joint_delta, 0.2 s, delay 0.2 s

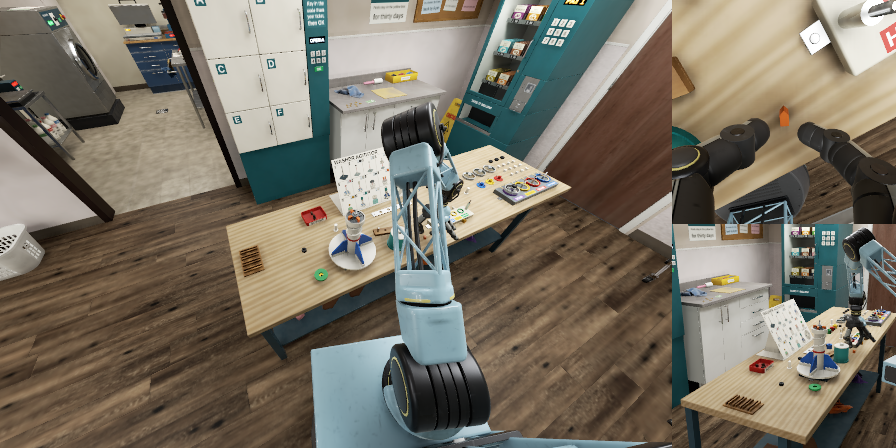R joints 3 53 -38 98 44 45 46, 660 -350 55, 0 -1 -100, -33 -94 1, 25, tips 0 -25 176, 30 122 159, 0 23 178, -30 123 158. Torso joints 506. Base. Camera 19 192 877, 67 -10 -74, -14 -99 0

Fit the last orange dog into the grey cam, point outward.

R510499514501491490421501t500500500i500503497m500500501r500503498 B500500500
